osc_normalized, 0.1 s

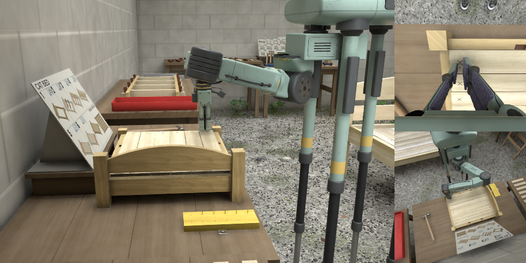R 505 -204 112, -3 1 -100, 0 100 1, 12. Base. Camera 645 1261 489, -7 -96 -26, -100 8 -1

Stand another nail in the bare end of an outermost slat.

[0.001, -0.001, 0.006, 0.000, 0.000, 0.000, 0.73, 0.000, 0.000, 0.000]
